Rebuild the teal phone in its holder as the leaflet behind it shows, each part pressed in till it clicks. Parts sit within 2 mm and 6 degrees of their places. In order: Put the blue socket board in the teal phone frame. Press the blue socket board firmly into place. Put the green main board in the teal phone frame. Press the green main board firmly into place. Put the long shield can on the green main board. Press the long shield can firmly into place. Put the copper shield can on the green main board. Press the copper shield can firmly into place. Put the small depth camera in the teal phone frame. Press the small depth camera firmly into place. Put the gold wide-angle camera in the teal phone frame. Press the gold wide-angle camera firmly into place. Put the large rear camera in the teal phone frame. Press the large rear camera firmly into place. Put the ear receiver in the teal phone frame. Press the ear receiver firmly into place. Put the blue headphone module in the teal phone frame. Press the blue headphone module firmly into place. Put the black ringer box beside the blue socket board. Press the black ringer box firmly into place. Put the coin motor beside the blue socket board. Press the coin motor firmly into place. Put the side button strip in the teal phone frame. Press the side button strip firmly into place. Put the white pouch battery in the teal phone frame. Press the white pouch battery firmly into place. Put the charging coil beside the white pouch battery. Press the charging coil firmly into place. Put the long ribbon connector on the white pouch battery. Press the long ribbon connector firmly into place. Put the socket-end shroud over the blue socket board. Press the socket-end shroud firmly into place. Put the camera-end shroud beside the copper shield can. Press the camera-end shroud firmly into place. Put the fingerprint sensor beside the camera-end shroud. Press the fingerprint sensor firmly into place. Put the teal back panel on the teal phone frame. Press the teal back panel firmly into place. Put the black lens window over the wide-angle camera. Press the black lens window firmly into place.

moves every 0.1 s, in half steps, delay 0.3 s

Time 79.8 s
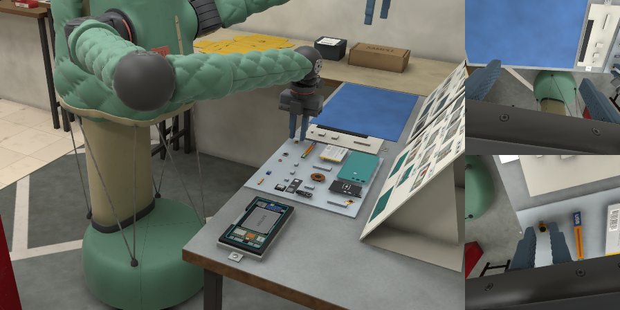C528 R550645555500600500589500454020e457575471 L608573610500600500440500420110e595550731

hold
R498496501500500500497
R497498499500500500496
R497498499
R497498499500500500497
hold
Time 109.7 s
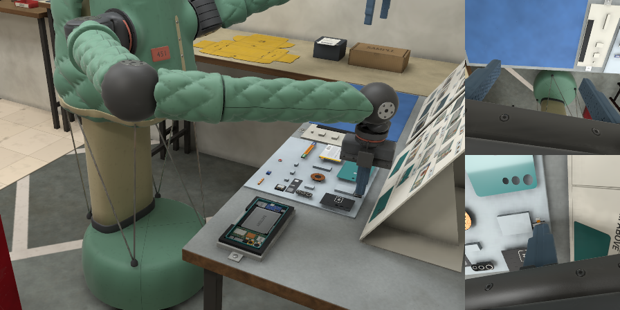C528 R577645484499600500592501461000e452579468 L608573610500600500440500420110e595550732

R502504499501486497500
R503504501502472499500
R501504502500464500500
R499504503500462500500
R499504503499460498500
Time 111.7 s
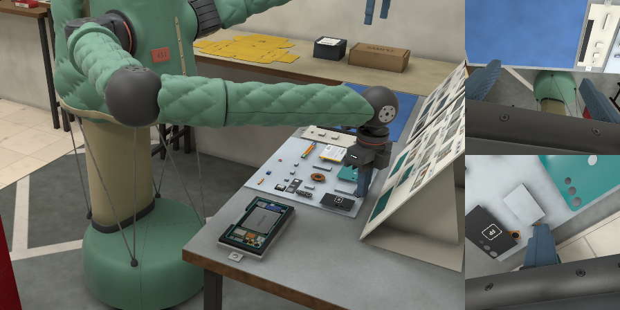C528 R579647486500600500574500567000e453582468 L608573610500600500440500420110e595551731

R498504501500460500500
R498504501500460500500
R499504503500460500500
R498504504500460500500e515508505
R498504504502460499500
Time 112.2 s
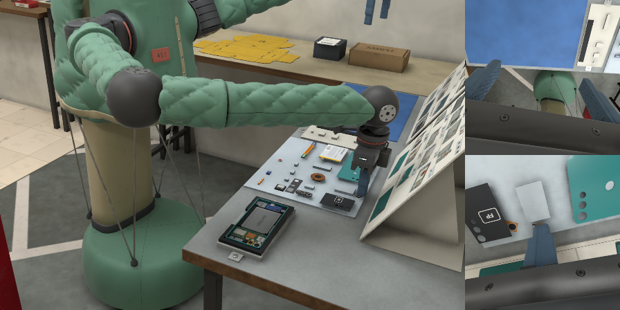C528 R579647487500600500542500591000e454583469 L608573610500600500440500420110e595551731

R498504504502460499500
R497504502500460500500
R498504504500464500500
R498504501500474500500
R498504501500482500500
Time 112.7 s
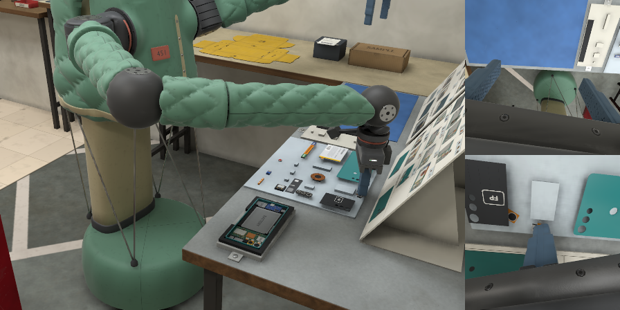C528 R579647487500600500511500599000e454583468 L608573610500600500440500420110e595550732

hold
R498504501502496499500
hold
hold
R496492500500510500527
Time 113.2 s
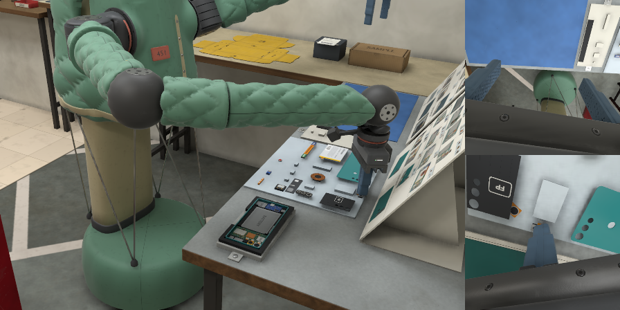C528 R580647488500600499493501600000e454583469 L608573610500600500440500420110e595550732

R495480499500522500500
R494474494500542500500
R491476493500558500500e507488505
R493480495500554500500
R493482495500540500500
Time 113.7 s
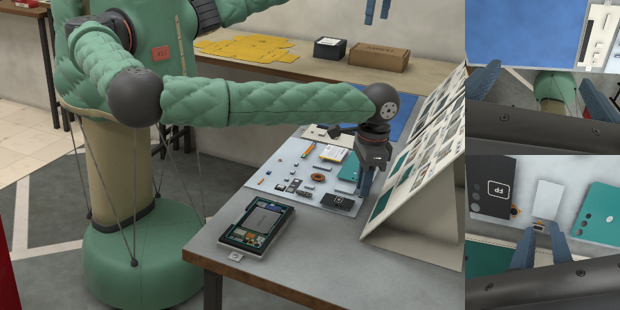C528 R579645487500600500504500600027e454582469 L608574610500600500440500420110e595550732

R495488496502522499500
hold
hold
R498496501
hold
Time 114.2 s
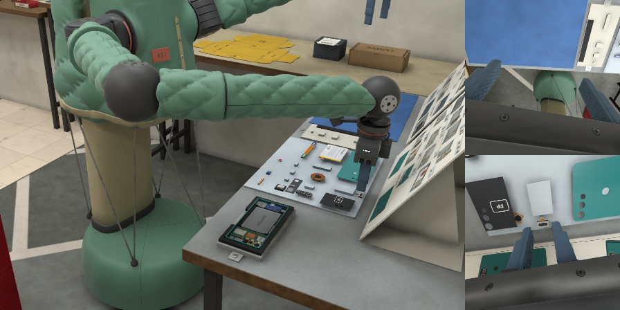C528 R578641486500600500539500592027e452579468 L608573610500600500440500420110e595551732

hold
hold
R498498501
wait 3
R497506499498508501500
R497514499497516499500
R498520501499516498500
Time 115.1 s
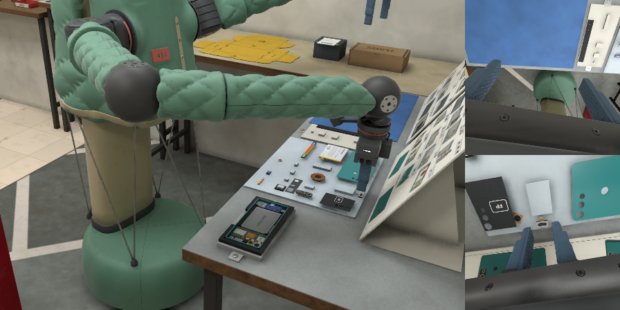C528 R578641486500600501539500592027e453579468 L608573610500600500440500420110e595551732

R497520499
R497518499500504500500
R497512499
hold
hold
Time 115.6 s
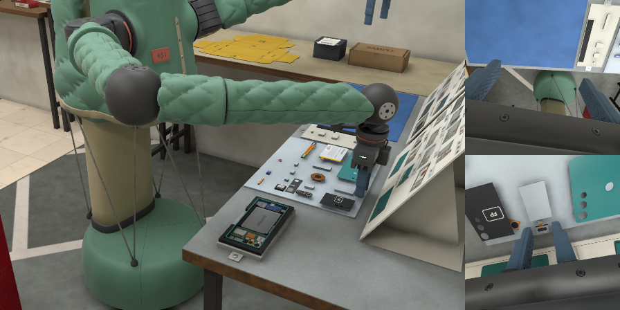C528 R579646486500600500548500588027e453581468 L608573610500600500440500420110e595551732

R497496499500500500497
R497498499500500500496
hold
hold
R498496501500500500497
hold
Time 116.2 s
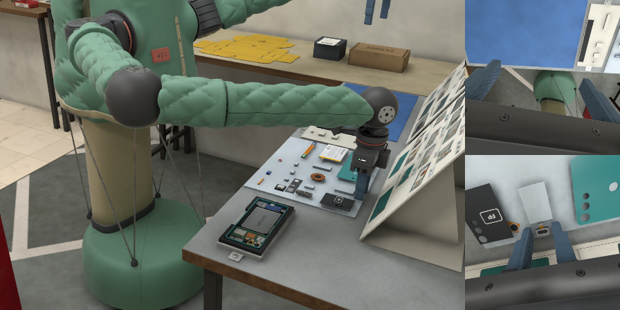C528 R579647486500600499548501588027e453582468 L608573610500600500440500420110e595551732

R497496499500500500497
hold
R497498499502500499497
hold
hold
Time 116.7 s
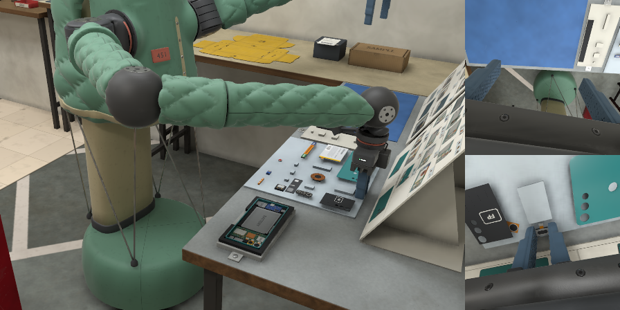C528 R579647486500600499548501588018e453582468 L608573610500600500440500420110e595551732

R497492499500500500496
R498486501500500500508
R498478501
R497474499
R497474499
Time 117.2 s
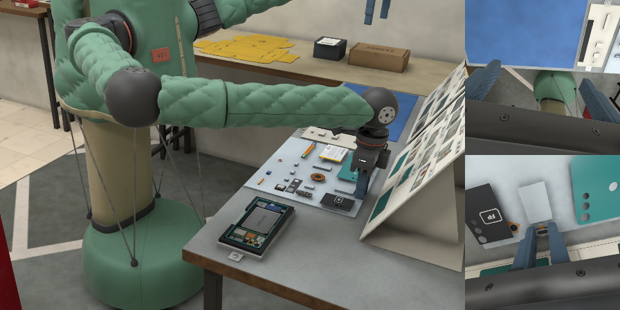C528 R579647486500600500548500588017e453582468 L608573610500600500440500420110e595551732

R497478499
hold
R497494499
hold
hold
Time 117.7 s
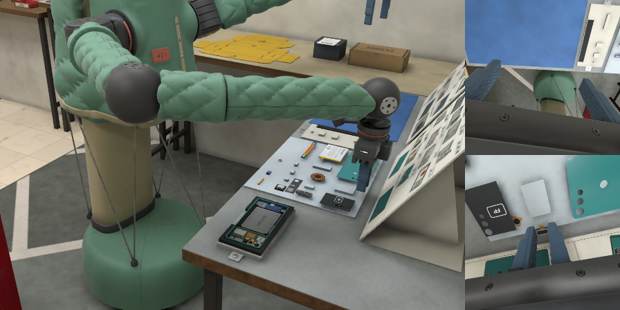C528 R579642486500600500548500588017e453580468 L608573610500600500440500420110e595551732

R485488495500506500500
R470478485500516500500
R450472469499530498500
R431472457500542500500
R418476446500550500500e436492477
R411482443500554500500e427492478
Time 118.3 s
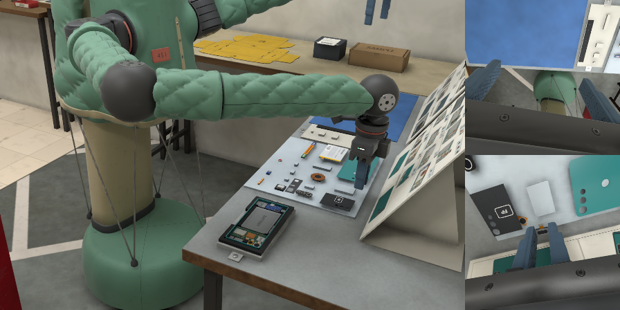C528 R576640485500600500553500585017e450579467 L608573610500600500440500420110e595551731

R409488444500556500500
R408492443501556502500
R406490439501554502500
R405494440500554500500
R408498443500554500500e421506491
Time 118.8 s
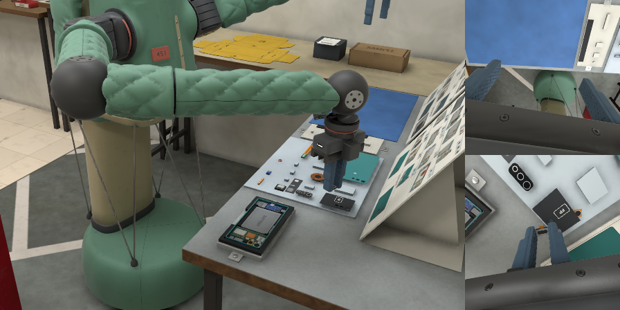C528 R555635471500600499585500553017e428576461 L608573610500600500440500420110e595550732

R408502443500554500500e427506494
R407504441500556500500e428512496
R408510443500554500500e427514499
R416512447500552500500e436514501
R424514454500546500500e444510503
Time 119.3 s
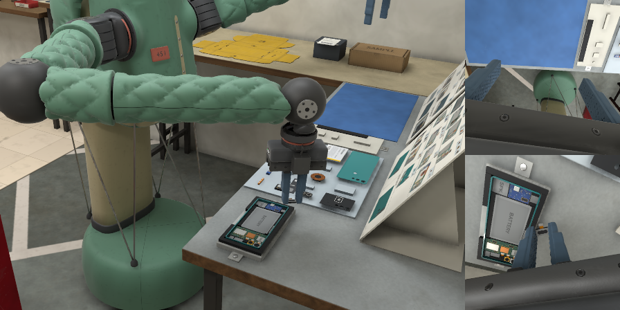C528 R531634456500600500600500506017e404577458 L608573610500600500440500420110e595550732

R442514464500538500500e464508502
R460516475500528500500e478512502
R474518483498516501500
R483518491
R492516498
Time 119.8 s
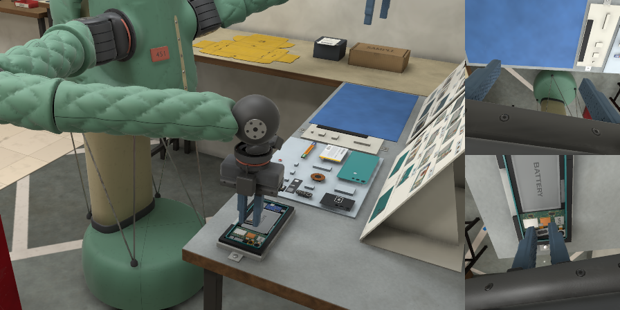C528 R510638442500600500593500462017e384579458 L608573610500600500440500420110e595550732

R497512502500500500500
R499506503
hold
hold
hold
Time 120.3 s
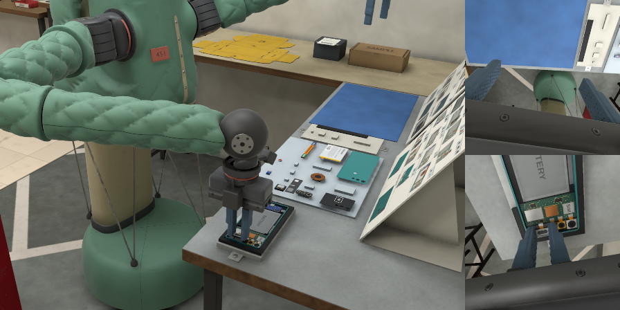C528 R506644439500600500590500455017e381581458 L608573610500600500440500420110e595550731

hold
R501496502
R502496503
hold
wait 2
R498496501
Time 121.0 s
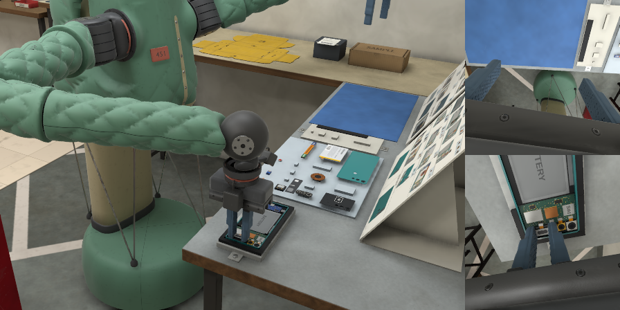C528 R507644440500600500590500455017e381582458 L608573610500600500440500420110e595550731

hold
R498496501
R498496501500500500510
R499496503500500500504
hold
R499496503500500500497
hold
R498492501
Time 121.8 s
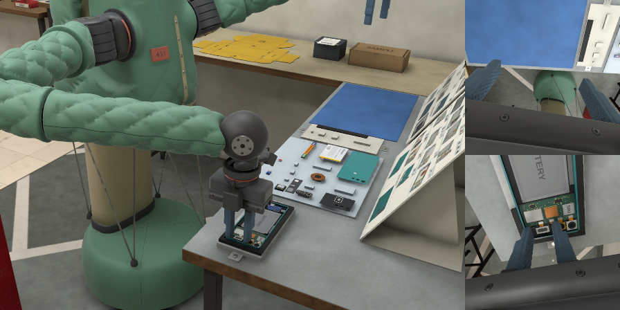C528 R506644439500600500590500455027e381582458 L608573610500600500440500420110e595550731

R499490503500500500497
R499490503
hold
hold
hold
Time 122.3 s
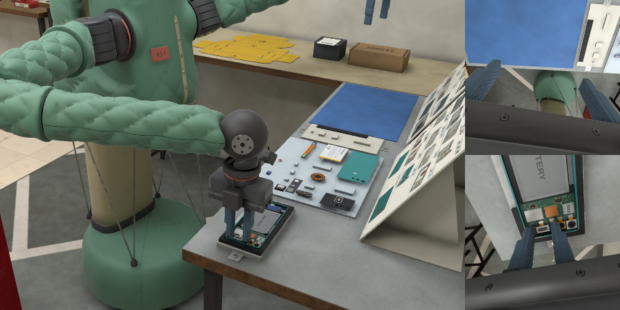C528 R506643439500600500590500455024e381581458 L608573610500600500440500420110e595550731

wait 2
R499500505500502500479
R499504510
R500506507
R500506504
R499508503
R499510503
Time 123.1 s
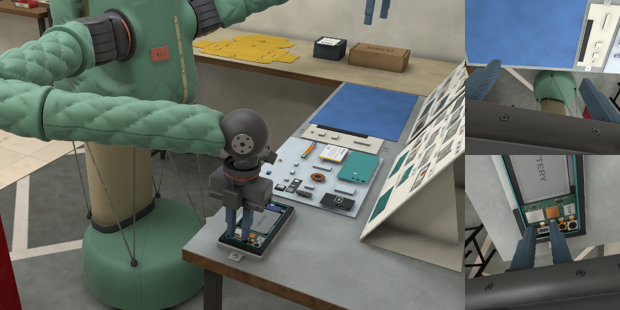C528 R506644440500600500589500455011e381582458 L608573610500600500440500420110e595550731

R499516503
R499520503500500500500
R499522503
hold
hold
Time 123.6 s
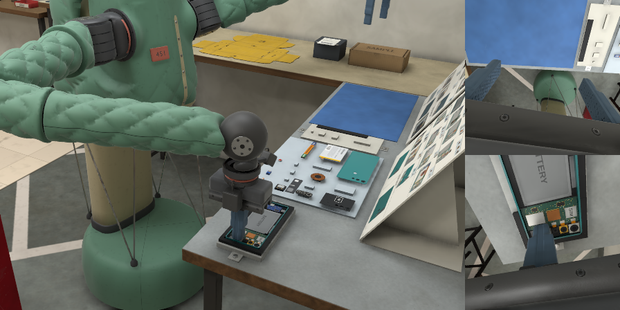C528 R506645440500600500589500455000e381582458 L608573610500600500440500420110e595550731

hold
R499504503
R501484509502500499518
R509462539
R518446570e522480498
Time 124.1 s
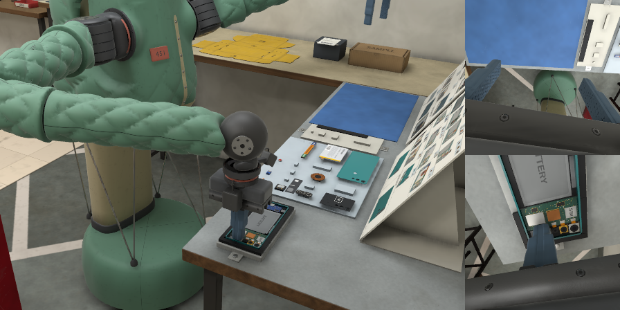C528 R506645440500600499589500454000e381582458 L608573610500600500440500420110e595550731

R525448599500500500500e536476498
R529464613e542486496
R533478620e551492496
R535488619e558492496
R534494621e563488498
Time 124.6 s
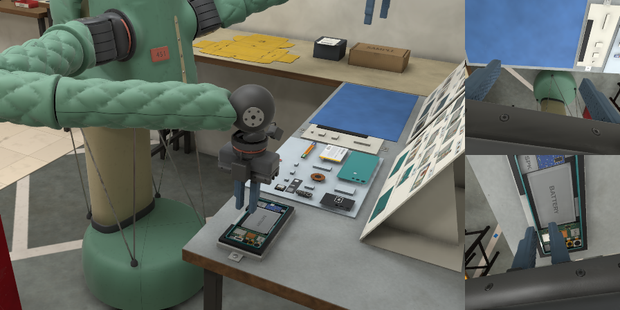C528 R511636456500600500589500454018e383579458 L608573610500600500440500420110e595550732

R533498620
R533504620
R532512613
R528518599
R521520576e559506502
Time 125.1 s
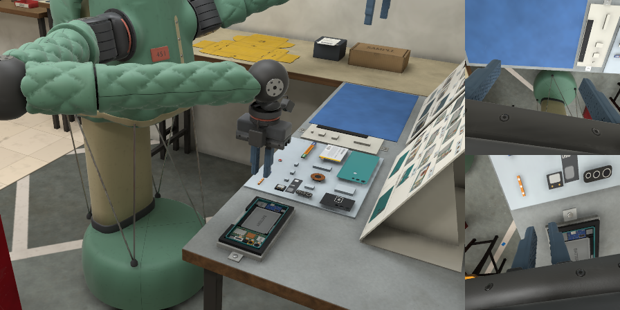C528 R520634487500600500589500454018e396575458 L608573610500600500440500420110e595550731

R514522555e549504504
R507522535
R502514520
hold
hold
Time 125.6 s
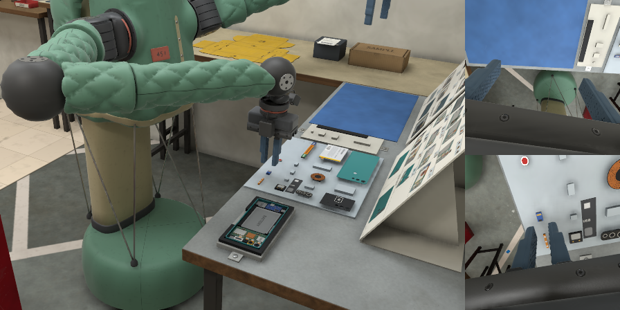C528 R526640509500600500589500454018e410576458 L608573610500600500440500420110e595550731

hold
hold
hold
R496498498
hold
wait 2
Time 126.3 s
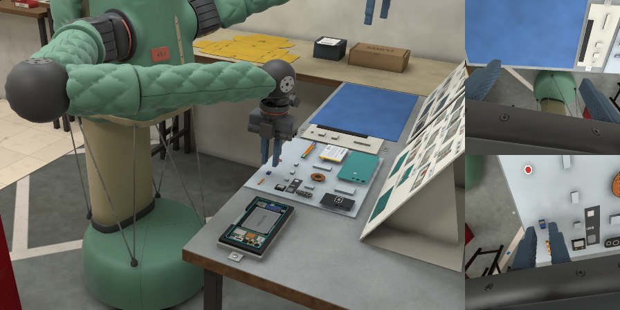C528 R527641510500600500589500454018e412576458 L608573610500600500440500420110e595550732

R498510501
R498520501
R498522501
R497516499
R497512499
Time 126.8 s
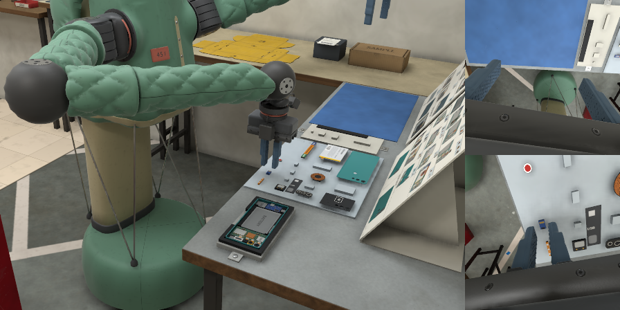C528 R527643510500600500589500454018e412577458 L608573610500600500440500420110e595550731

R498508501
R498504501
hold
R497498499500500500497
R498498501500500500496
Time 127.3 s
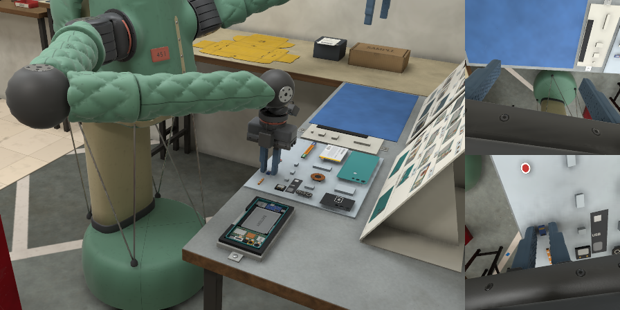C528 R527647510500600500589500454018e412579458 L608573610500600500440500420110e595550731

hold
R498498501500500500497
hold
R497498499500500500497
hold
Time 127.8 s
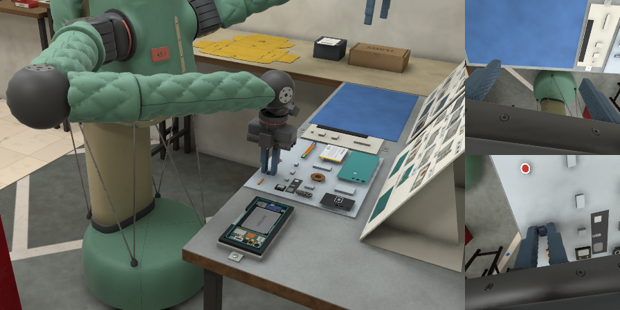C528 R527647510500600500589500454011e412579458 L608573610500600500440500420110e595550731

hold
R498496501
R498492501
R498486501
R498480501
R498476501
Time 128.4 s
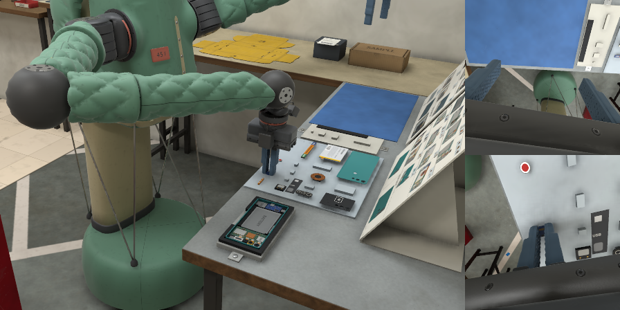C528 R527647510500600500589500454008e412580458 L608573610500600500440500420110e595550731

R498474501
R497476499
hold
R498494501
hold
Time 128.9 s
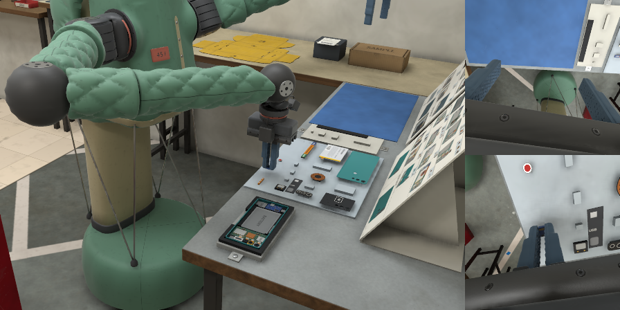C528 R527643510500600500589500454008e412578458 L608573610500600500440500420110e595550731

hold
R494486485e495494499
R487476466e484488500
R477470437
R467472413
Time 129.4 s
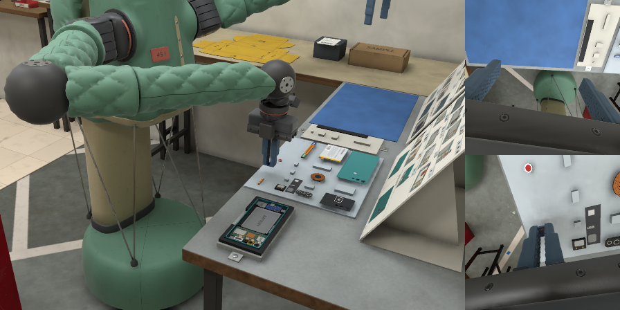C528 R527641510500600500589500454008e412577458 L608573610500600500440500420110e595550731

R460474392
R456484382
R456492382e447508501
R457494379e453504502
R459498383e460506503
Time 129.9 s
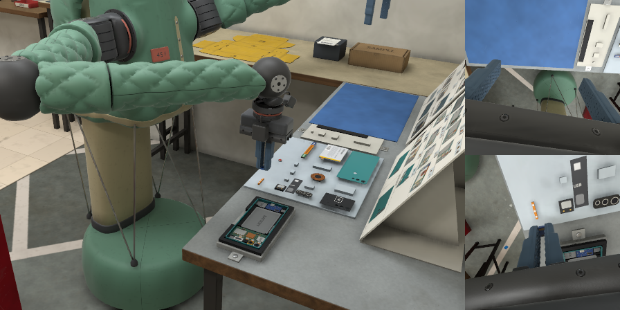C528 R520635491500600500589500454008e398576458 L608573610500600500440500420110e595550731

R459504383
R462510392
R467514408
R475516429
R482516450
